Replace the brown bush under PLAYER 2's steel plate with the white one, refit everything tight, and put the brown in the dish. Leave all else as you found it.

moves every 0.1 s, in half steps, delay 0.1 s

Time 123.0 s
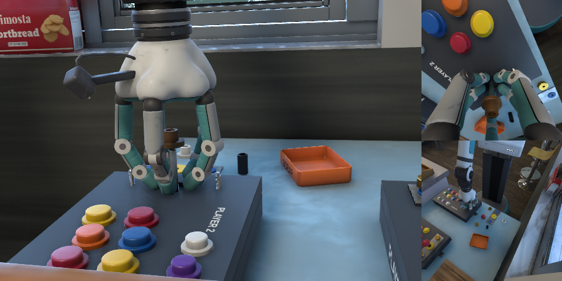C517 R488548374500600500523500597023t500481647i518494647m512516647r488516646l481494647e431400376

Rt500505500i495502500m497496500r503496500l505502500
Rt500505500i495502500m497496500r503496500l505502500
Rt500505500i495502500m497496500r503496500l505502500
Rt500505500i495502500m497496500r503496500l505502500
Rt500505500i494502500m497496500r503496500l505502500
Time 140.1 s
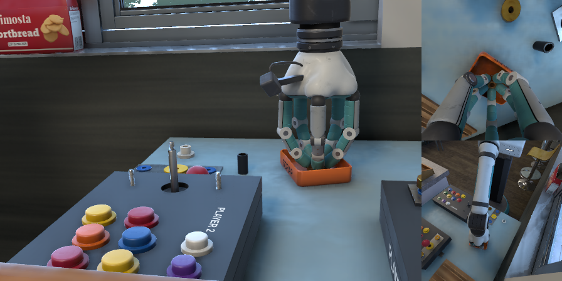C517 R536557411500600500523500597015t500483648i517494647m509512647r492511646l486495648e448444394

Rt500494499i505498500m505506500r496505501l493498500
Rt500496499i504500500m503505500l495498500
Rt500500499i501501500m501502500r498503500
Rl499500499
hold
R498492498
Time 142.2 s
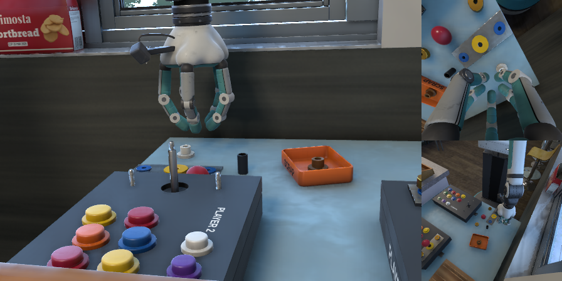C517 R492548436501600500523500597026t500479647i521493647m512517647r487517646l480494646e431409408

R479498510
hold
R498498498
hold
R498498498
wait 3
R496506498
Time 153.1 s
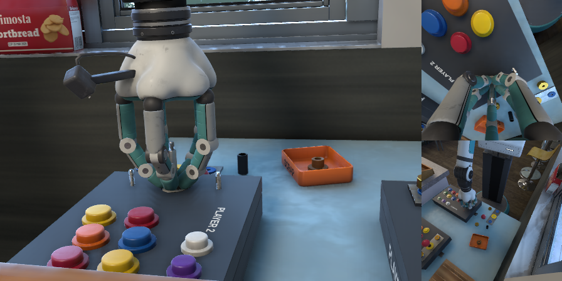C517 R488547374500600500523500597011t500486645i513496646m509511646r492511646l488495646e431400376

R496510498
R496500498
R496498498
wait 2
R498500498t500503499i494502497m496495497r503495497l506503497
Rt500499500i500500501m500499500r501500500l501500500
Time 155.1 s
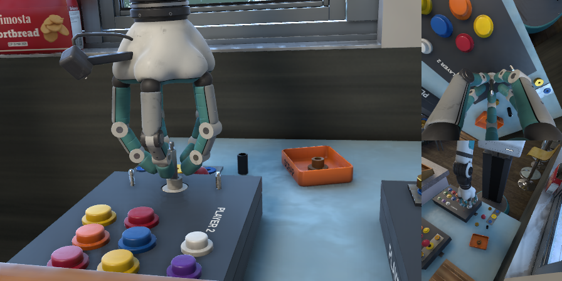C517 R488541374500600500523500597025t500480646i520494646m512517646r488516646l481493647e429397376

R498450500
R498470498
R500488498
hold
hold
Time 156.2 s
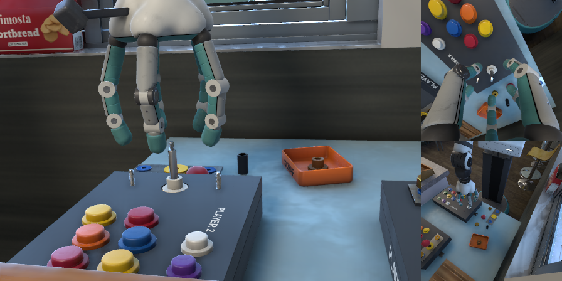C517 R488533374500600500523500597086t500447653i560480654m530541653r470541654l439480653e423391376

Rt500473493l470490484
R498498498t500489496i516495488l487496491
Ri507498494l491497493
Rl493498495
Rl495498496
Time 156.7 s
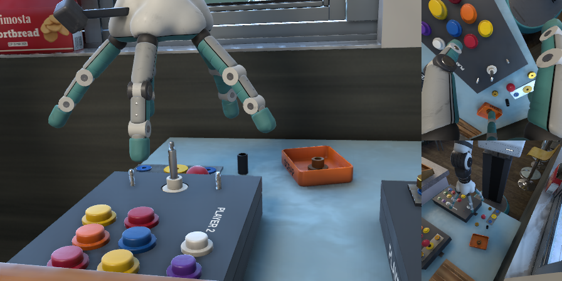C517 R488533374500600500523500597158t500410646i611464630m553572647r447572647l392465633e423391376

R498496502498500500500t500508500m498497500r502497500l497499497
R497494510494500502500t500512500m496494500r504495500
R496494528494500502500t500512500m494492500r505493500
R496494548t500509500m494492500r506492499
R493496567t500506500m494492499r506492499
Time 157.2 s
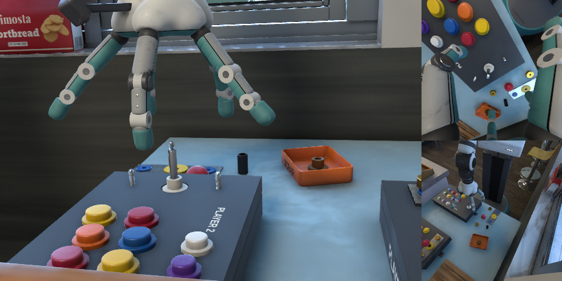C517 R488532378499600497523503597143t500423646i613464629m547565647r452566647l391464633e423391378

R492498581t500505500m494492500r506492500
R491500589t500504500m494492500r506492500
R491500593t500505500m494491500r506491500
R491502591t500506500m493491500r507491500
R491504589t500507500m493491500r507491500
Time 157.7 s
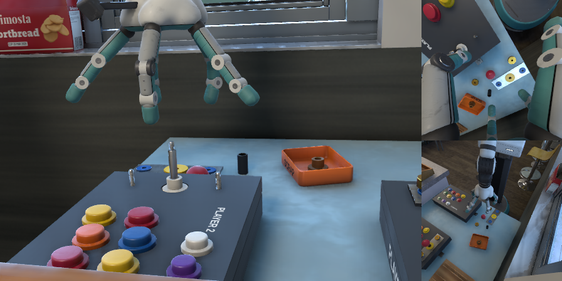C517 R486532401499600497523504597116t500431647i613464629m538552647r462552647l391465633e422391389

R492508581t500508500m493491500r507491500
R493510567t500508500m493491500r507490500
R494516545t500508500m493491500r507490500
R498522522t500508500m493490496r507490497
R499536508t500509500m493490492r507491492
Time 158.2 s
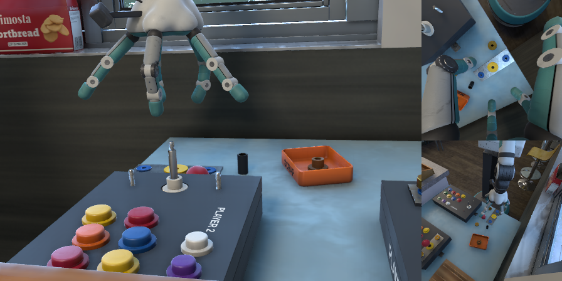C517 R485535419499600497523504597084t500444647i613464629m528538646r472538647l391465633e423394399

R498552500t500510500m498497498r502497497
R498562498t500510498m498498497r502497496
R498564498t500510493m499499497r501498497
R498554498t500502500m498497499r502497499l496499497
R498536498t500512499i497501503m494491495r506491495l498500498
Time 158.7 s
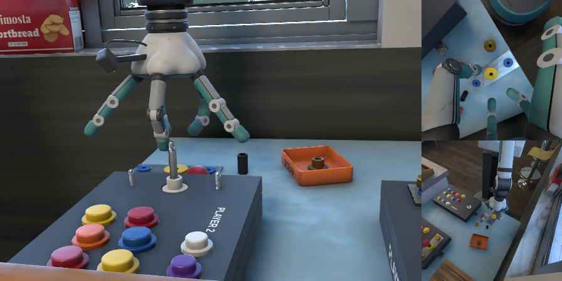C517 R485551419498600497523503597061t500460642i613464629m522531639r478530639l391465633e430403402

R498516498t500503497i501500500m500500499r500500499l497499497
R498504498t500504497i500500501m499498499r501499499l499499499
Rt500511494i496501504m495493497r505493497l503501503
Rt500497499i500500499m502503501r498503501l499500499
Rt500495498
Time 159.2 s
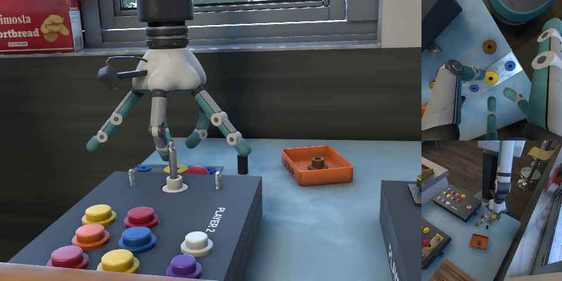C517 R485554419499600497523503597043t500470639i610464632m517524637r483524636l389464631e432407402

Rt500493500
Ri502499498l497499497
Rt500500499
Rt500501499
Rt500499500i504499496l497499497
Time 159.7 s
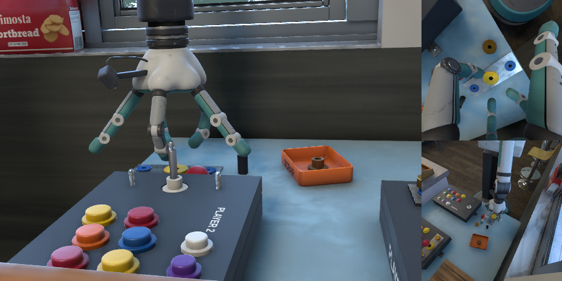C517 R485554419499600497523503597057t500463638i609465633m522530639r478530638l389464631e432407402

Rt500499501
R500504498
R500514498i502499498
R498524498
R498530498
R498528498i504499496
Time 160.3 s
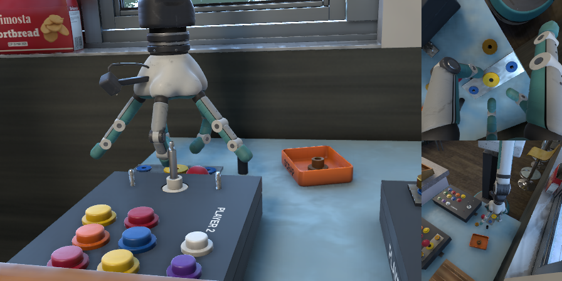C517 R485557419499600497523503597058t500462639i609465633m522530639r478530638l389464631e433409403

R498522500
R498512500
R498504498i502499498
hold
hold
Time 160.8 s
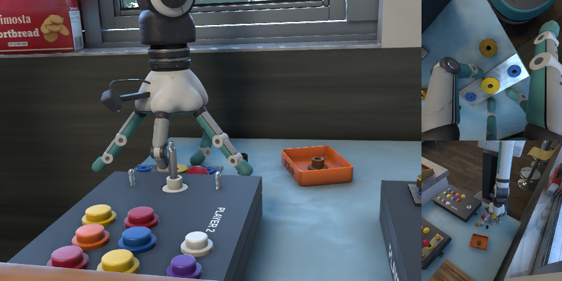C517 R485562420499600497523503597057t500463639i609465633m522529638r479529638l389464631e435412404

R498508498t500504495i504499496m497498496r502498496l499499498
R498512498t500508494m495495495r504495495
Rt500510495m494493496r506492496
R496504496t500504500m500500501r500500501
Rt500499502i502499498m500499500r500499500l497499497
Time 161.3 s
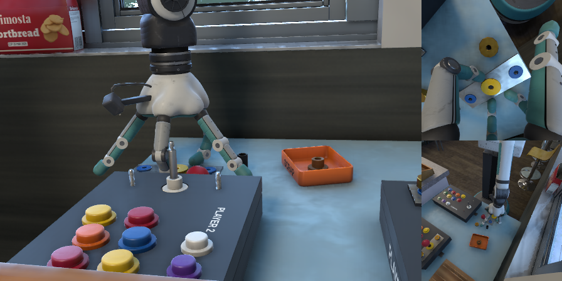C517 R485563420499600497523503597048t500468634i609465632m519526634r482526634l391464633e436413404

Rt500500502i500500499m499498499r501497499l499500499
R496502496t500500501i499500501m499497499l501501501
Ri498501501l501501501
Ri499500501l501500500
hold
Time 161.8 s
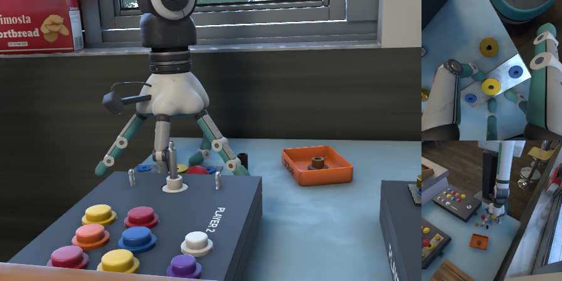C517 R485563420499600497523503597049t500467636i606466635m518527634r481527634l395466636e435413404

R496500496i497501503l499500499
Rt500501500i499501501m500497499
R496500498500500500500
hold
hold
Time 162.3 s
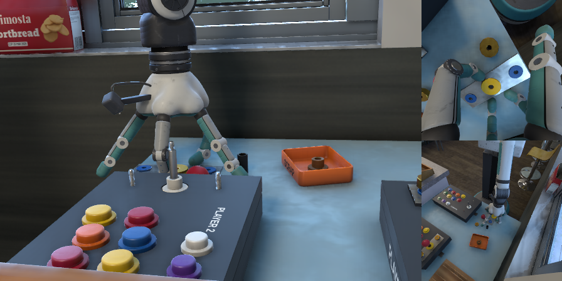C517 R485563420499600497523503597049t500467636i605466636m519526634r482526634l397467638e435413404

hold
R496498496
hold
Rt500503498m499497497r501496497
R496498498
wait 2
R498496498t500505497i499500501m499497499l499499499
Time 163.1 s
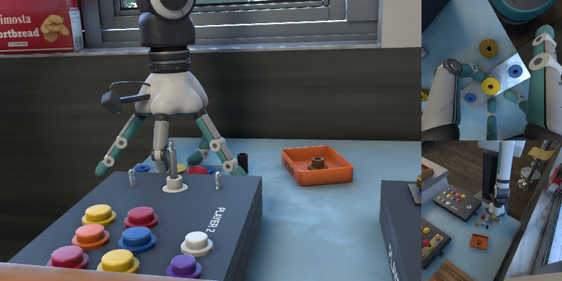C517 R485563420499600497523504597048t500467635i605466636m518526633r482526633l397467638e435413404

Rt500506496i498500502m499496499r502495498l500499500
Rt500507495i496501503m498495498r502494497l501500500
R498494498
R498492498i497501502l502501501
R500492498l507502504
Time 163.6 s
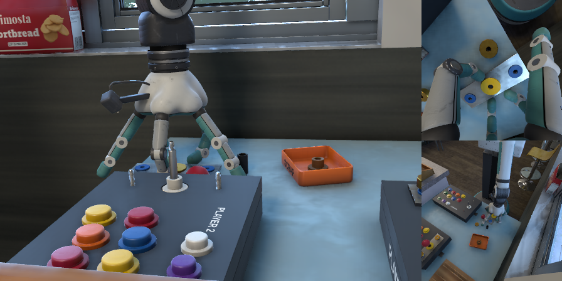C517 R485562419499600497523503597048t500467635i602467639m518526633r482526633l399467639e435412404

R500492498i498501501
R500492498i497501502l507502504
Ri496501502l506502503
Ri496501503
Ri497501502m499495498l504501502
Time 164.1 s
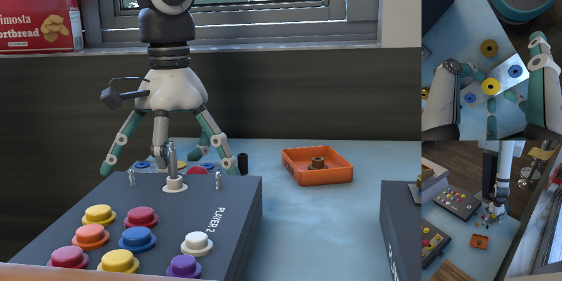C517 R485561419499600497523503597048t500467635i597469642m518526633r482526633l407470643e435412404

Ri502499499l495498497
Ri502499499
hold
Ri502500499l495498497
Rl495499497
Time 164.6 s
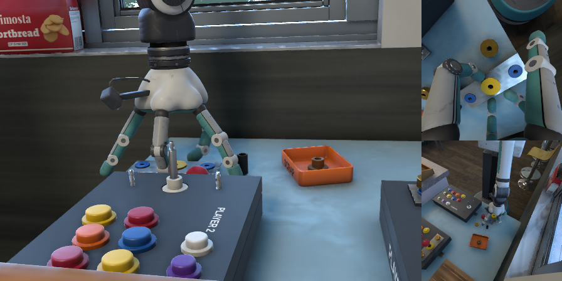C517 R485561419499600497523503597048t500467635i598468641m518526633r482526633l403468641e435412404

Ri502499499l495499497
Ri502499499l495499497
Rl496499497
hold
hold
R498488500
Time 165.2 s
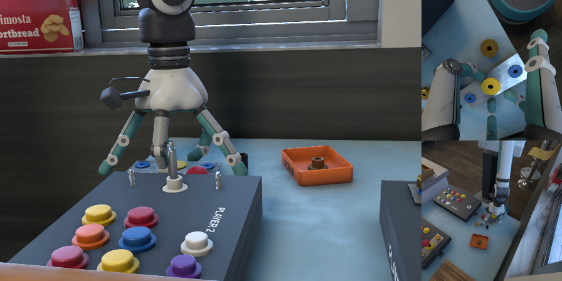C517 R485561419499600497523503597048t500467635i600467640m518526633r482526633l396466636e435412404

R498476500
R498458498
R498442496
R498428496
R499424492
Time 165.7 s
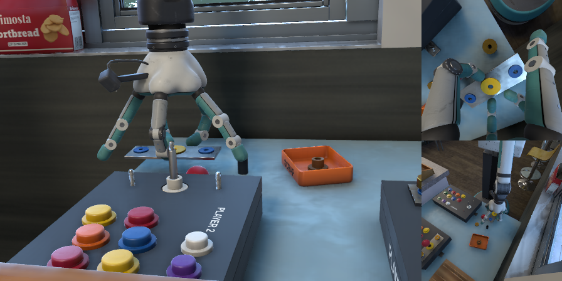C517 R485553419499600497523503597048t500467635i599468640m518526633r482526633l396466636e431406402

R500422476
R503426458
R503438438
R504454423
R505468415
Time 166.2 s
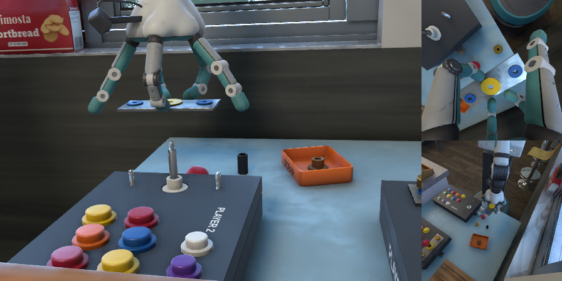C517 R485536413499600497523503597048t500467635i599468640m518526633r482526633l396466636e423393395

R507476411
R507484409
R505492411
R503498413
R504502421
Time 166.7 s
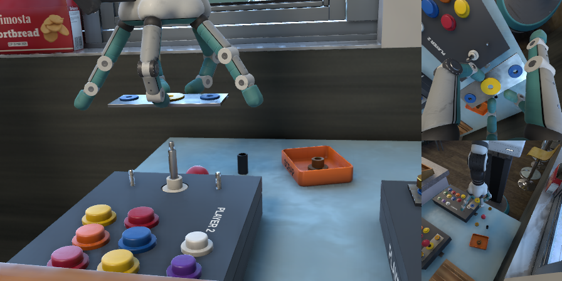C517 R487530388499600497523503597048t500467635i599468640m518525633r482526633l396466636e421390384

R503514442
R501526464
R499528482
R500520494
R498510500
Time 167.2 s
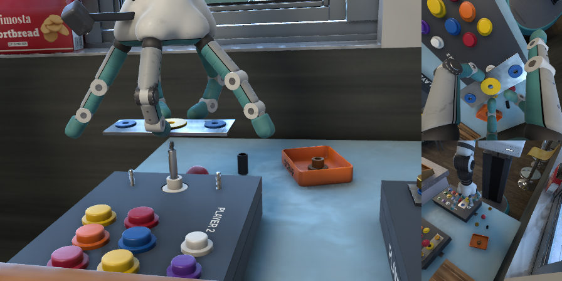C517 R488534375499600497523503597048t500467635i599468640m518525633r482526633l396466636e425393377

hold
hold
hold
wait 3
R498506496
R498516496500502500500
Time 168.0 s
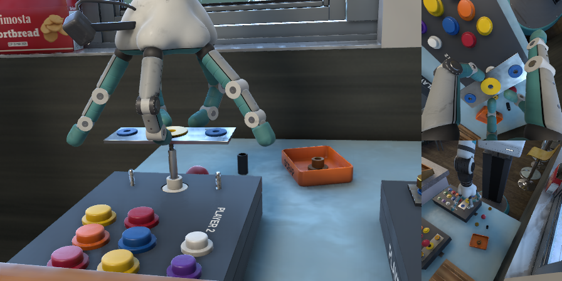C517 R488536375499600497523503597048t500467635i599468640m518525633r482526633l396466636e425394378

R498524498
R498526498
R498526500
R498524500
R498518500
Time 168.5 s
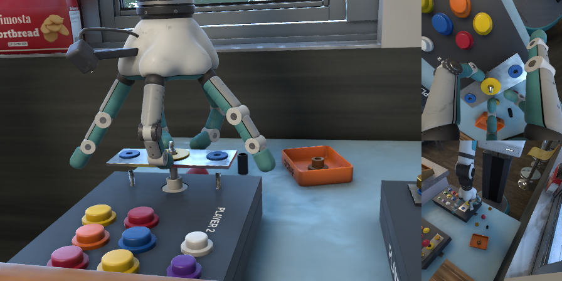C517 R488543375499600497524503597048t500467635i599468640m518525633r482526633l396466636e429397377

R498512498
R498506498
R498504498
hold
R498500498
